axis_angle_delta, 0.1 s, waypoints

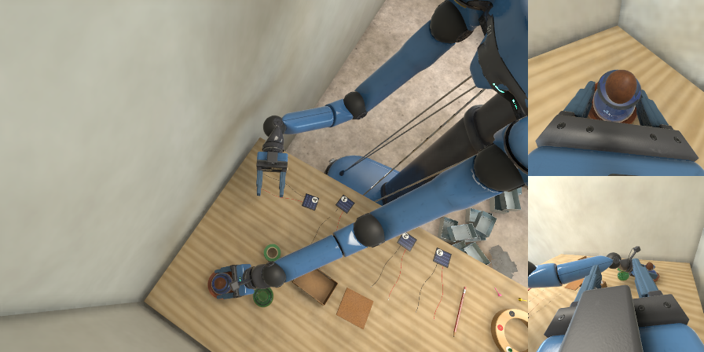R 605 171 266, 12 99 0, 99 -12 0, 58. L 787 422 38, 82 7 -57, 9 -100 0, 72. Base. Camera 639 447 1162, -2 -34 -94, -100 5 0

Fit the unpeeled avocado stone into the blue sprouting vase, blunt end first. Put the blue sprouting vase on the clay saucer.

right position: 0.0 0.1 0.0; rotation: -0.14 0.80 -0.59 0.6
left position: 0.0 0.0 0.0; rotation: -0.73 0.68 0.04 0.3; gripper: 9.2
base: 0.0 0.0 0.0
